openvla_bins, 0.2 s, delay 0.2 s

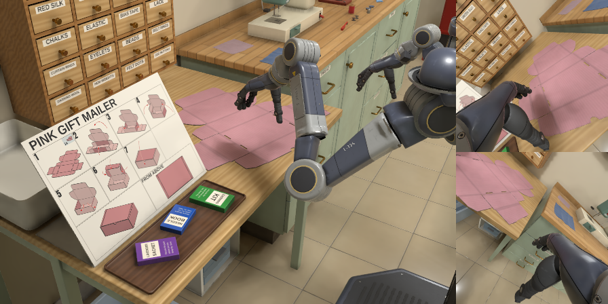R 498 -203 1579, 0 84 54, -84 -29 46, 96, tips 15 -12 123, 21 106 124, 4 106 125, -13 107 122, -28 104 102. L 95 -111 1290, -2 83 56, 72 40 -56, 96, tips 15 12 123, 21 -106 124, 4 -106 125, -13 -107 122, -28 -104 102. Base. Camera 1554, 0 -84 -54

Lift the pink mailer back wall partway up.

128 128 128 128 128 128 255 128 128 128 128 128 128 128 128 128 128 128 128 128 128 128 132 142 119 123 134 124 255 128 128 128 128 128 128 128 128 128 128 128 128 128 128 128 128 128 128
